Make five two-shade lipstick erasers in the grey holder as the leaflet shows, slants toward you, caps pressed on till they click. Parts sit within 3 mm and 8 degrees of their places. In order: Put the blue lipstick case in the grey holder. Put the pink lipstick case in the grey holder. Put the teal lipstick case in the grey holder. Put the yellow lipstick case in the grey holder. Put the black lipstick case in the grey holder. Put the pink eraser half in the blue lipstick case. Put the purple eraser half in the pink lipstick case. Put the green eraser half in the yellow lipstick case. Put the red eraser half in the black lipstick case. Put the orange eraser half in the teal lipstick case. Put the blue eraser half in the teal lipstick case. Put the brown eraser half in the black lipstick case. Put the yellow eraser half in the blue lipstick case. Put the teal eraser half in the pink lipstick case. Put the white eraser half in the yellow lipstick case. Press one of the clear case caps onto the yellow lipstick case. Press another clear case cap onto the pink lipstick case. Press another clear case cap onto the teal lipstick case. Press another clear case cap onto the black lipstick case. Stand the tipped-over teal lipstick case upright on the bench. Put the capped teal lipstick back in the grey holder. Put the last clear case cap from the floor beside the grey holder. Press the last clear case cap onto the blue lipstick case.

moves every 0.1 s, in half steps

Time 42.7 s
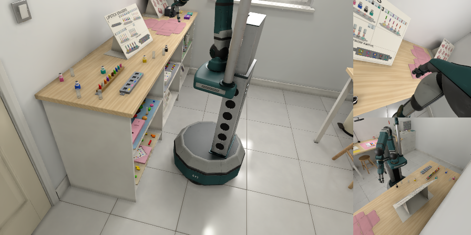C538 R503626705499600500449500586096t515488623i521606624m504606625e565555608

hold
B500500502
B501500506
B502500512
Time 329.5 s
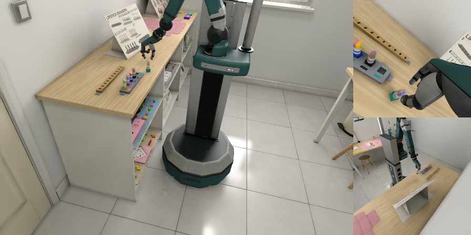C538 R463657600502600498406503533019t515523624i515571625m506544574e530526582

R500508496511488509500
hold
hold
hold
hold
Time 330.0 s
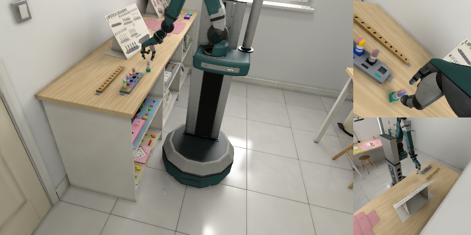C538 R463657600500600500405500531019t515523624i515571625m506544574e529526582

R500512500
R500524500
R500528500
R500526500
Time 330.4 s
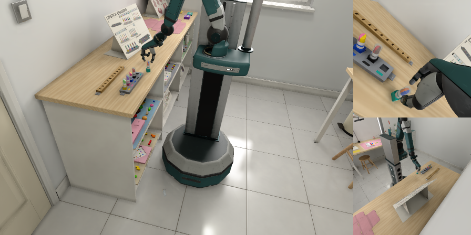C538 R463662600500600500405500531019t515523624i515571625m506544574e525528584

R500524500
R500520500
R500512500
hold
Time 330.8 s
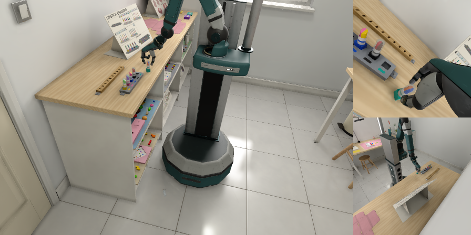C538 R463666600500600500405500531019t515523624i515571625m506544574e521530585

hold
Rt500505500i500495500
hold
Ri500495500
Rt500504500i500495500
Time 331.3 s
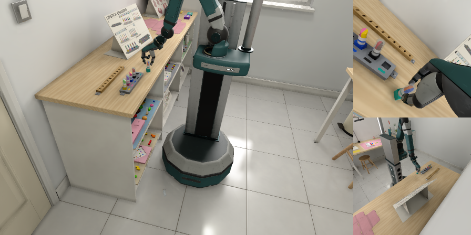C538 R463666600500600500405500531012t515528624i515566625m506544574e521530585

Rt500504500i500495500
Ri500495500
Rt500501500i500499500
Rt501503499i501496499
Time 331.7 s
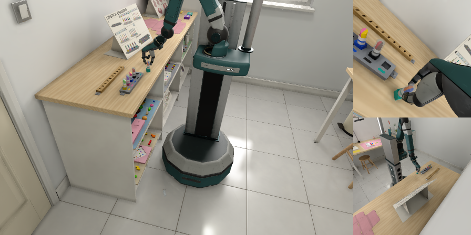C538 R463666600500600500405500531008t515530624i515563626m506544574e521530585

Rt501507498i502492497m500500497
hold
R500496500t500508498i501492498m500500497
R500478500m500500497
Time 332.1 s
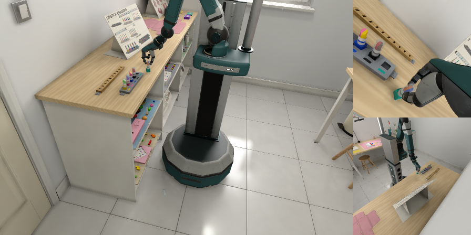C538 R463665600500600500405500531007t515530624i516562625m506544571e521530585

R500458500m500500497
R500448500t501508498m500500497
R500450500
R500468500m500500497
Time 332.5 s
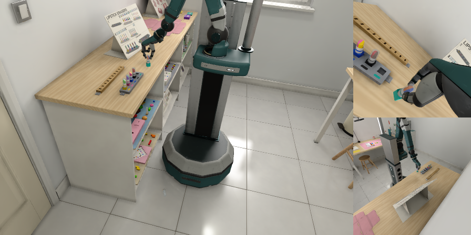C538 R463655600499600500405499531007t515530624i516562625m507544568e531526582

hold
hold
Rm500500497
hold
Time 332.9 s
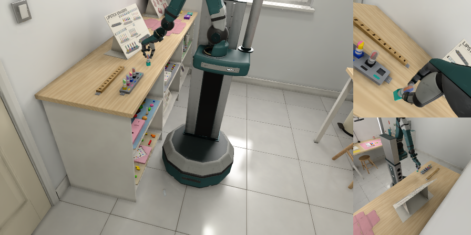C538 R463654600500600500405500531007t515530624i516562625m507544565e533525581

B498500500
Rm500501499 B491500500
B481500500
B470500500
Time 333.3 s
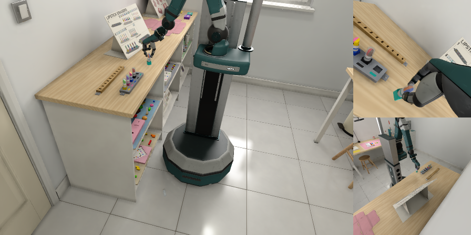C538 R464654605500600500405500531007t515530624i516562625m507545563e534525585

B461500500
B452500500
B445500499
B439500499
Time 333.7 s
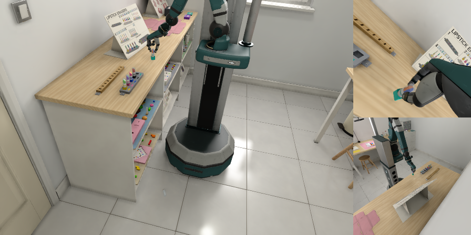C538 R469654623500600500405500531008t515530624i516562625m507545563e538525604

B434500499
B431500500
B430500499
B431500499
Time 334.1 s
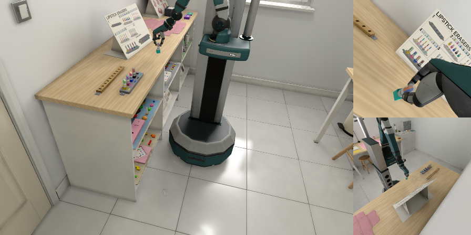C538 R477654654500600500405500531008t515530624i516562625m507545563e545525632

B433500499
B437500500
B441500500
B448500499
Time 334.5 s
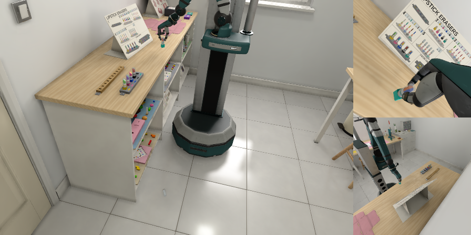C538 R483654677500600500405500531008t515530624i516562625m507545563e552525658

B456500499
B465500500
B474500500
B484500500
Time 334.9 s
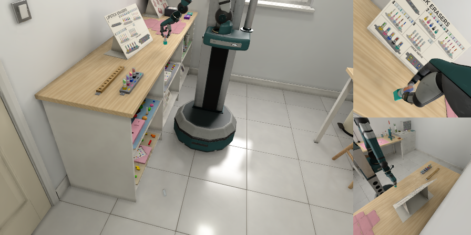C538 R487654694500600500405500531008t515530624i516562625m507545563e556525673

hold
hold
hold
hold
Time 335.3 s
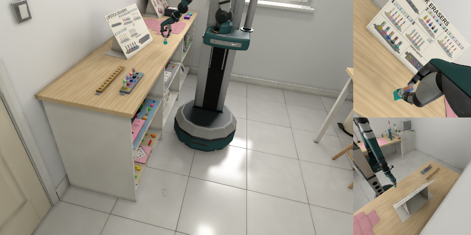C538 R487654694500600500405500531008t515530624i516562625m507545563e557525675

hold
R492500478500494500500
R483500456500486500500
R475500429500478500500t502508498
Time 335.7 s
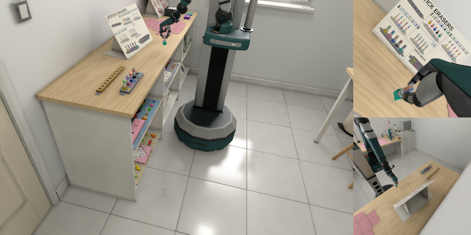C538 R485654688500600500403500525008t515530624i516562625m507545563e556525674

R465498406500472500500
R461498394500470500500
R460500389499470502500
R460500386499470502500
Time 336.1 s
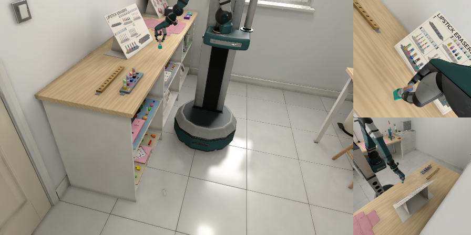C538 R477654667499600501400499503008t516530624i516562625m507545563e552526668

R461500384497472501500
R461500384497472501500
R461498384499474502500
R462498385499474502500
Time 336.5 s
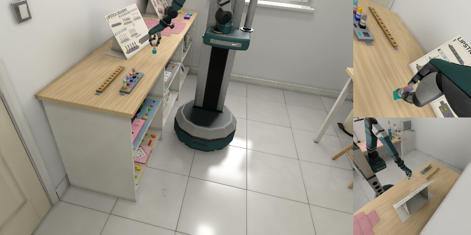C538 R468654644499600501401499483008t516530624i516562625m507545563e547529661

R462500385497476501500
R462500385497478501500
R462498385497478501500
R462498385499480502500
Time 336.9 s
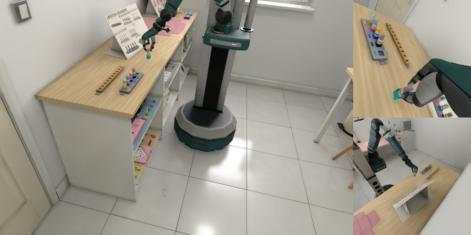C538 R460654622499600500405499468008t516530624i516562625m507545563e541533653

R462500385499480502500
R463500388500482500500
R463500388500484500500
R465500389497486501500
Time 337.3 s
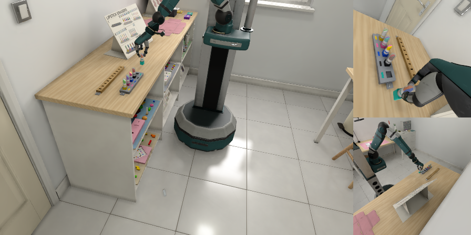C538 R452654599499600500410499456007t516530624i516562625m507545563e534539644

R466502395499486502500
R473510421499490502500
R483522449499494502500
R491530473
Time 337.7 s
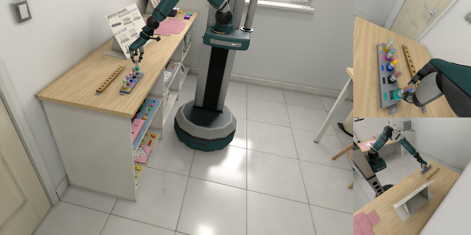C538 R447657584499600500414499450007t516530624i516562625m507545563e529547636

R498532489
R500522496
R501508498499500502500
Rt500507498
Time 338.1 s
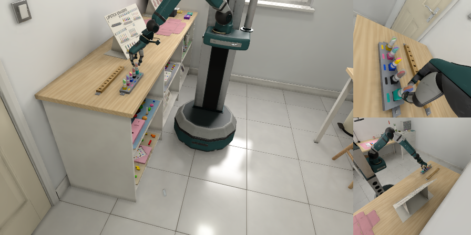C538 R447661583498600499414498450007t516530624i516562625m507545563e527549634

hold
hold
R501500498502496501500
R501502498503494502500
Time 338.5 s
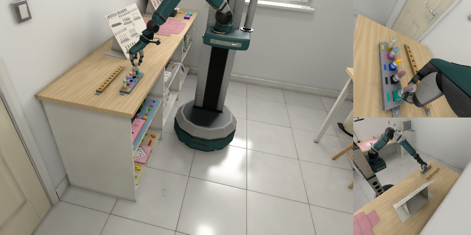C538 R447661583497600500415498448008t516530624i516562625m507545563e527549634

R501506498503494502500
R500510500
R500510500
R500510500
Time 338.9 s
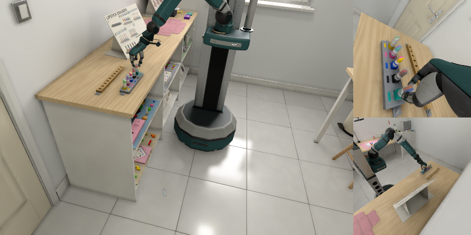C538 R447663583497600501416498446008t516530624i516562625m507545563e526550634

R500508500
R500508500
R500506500
hold
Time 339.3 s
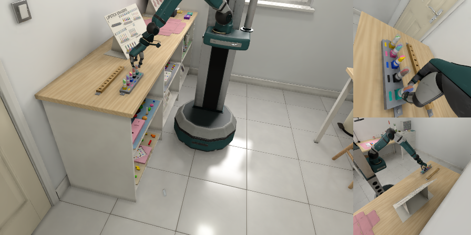C538 R447664583497600501416498447008t516530624i516562625m507545563e526551633

hold
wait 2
R503502499
hold
hold
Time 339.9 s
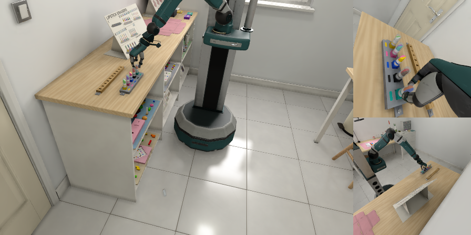C538 R447665583497600501416498446008t516530624i516562625m507545563e526551633

hold
Rt500504499i501496499
Rt501500500i500499500
Rt500498500i500502500
Rt500496500i500504500
Rt500491500i500510500m500500502
Rt499492500i499510500m500500504
Rt499495500i499506500m500500506
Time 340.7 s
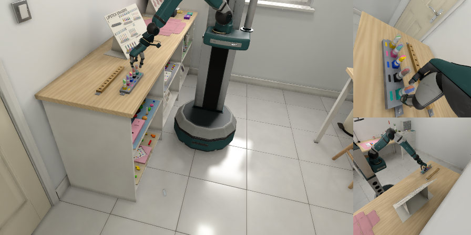C538 R447665583497600501416498446017t516524624i516569626m507545564e526551633

Rm500500506
R500490500m500500506
R500474500m499499505
R500458500
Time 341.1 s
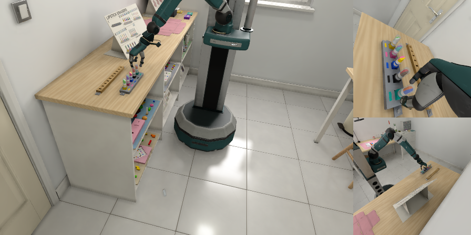C538 R447663583497600501416498446022t515521624i515573626m507544572e527550634

R500448500
R505446508500502500500m500500501
R513442520
R529454543500504500500
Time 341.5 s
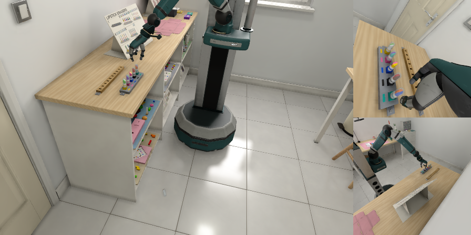C538 R448651585497600501415498447022t515521624i515573626m506544574e532543637

R545476570500508500500
R555494588500510500500
R559500593500510500500
R561502594501512498500
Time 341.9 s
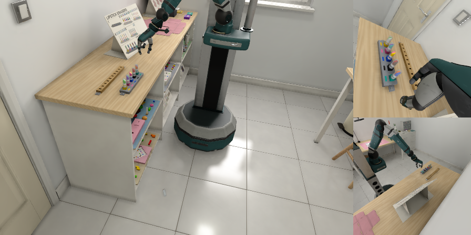C538 R459648602496600501412497453022t515521624i515573626m506544574e541534646

R561502594501512498500
R560500596501514498500
R560500596501516498500
R559500593501516498500
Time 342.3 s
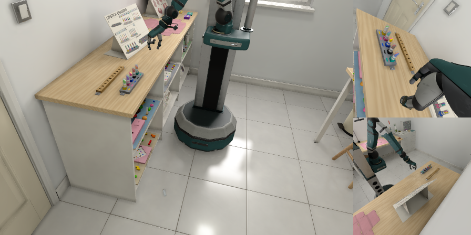C538 R472648621496600501408497462022t515521624i515573626m506544574e551527654

R557502592501516498500
R549502579501514498500
R535502561501512498500
R521500537
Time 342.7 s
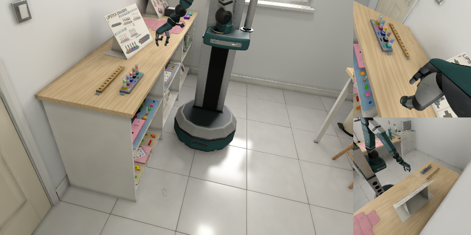C538 R483648636497600501404497472022t515521624i515573626m506544574e560524660

R507500519
hold
R498500503500500500500
R499500502
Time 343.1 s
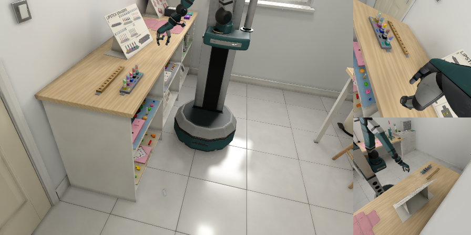C538 R484648639497600502404498473022t515521624i515573626m506544574e561524661

hold
B501500502
B506500507
B514500514
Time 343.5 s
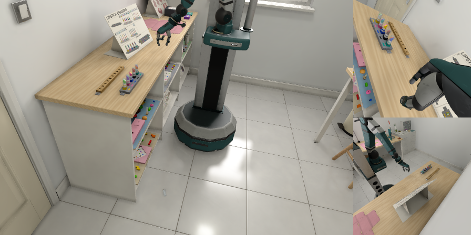C538 R484648636497600502404498472022t515521624i515573626m506544574e561524660

B522500521
B529501529
R501500498 B536501537
R501500498 B543502543
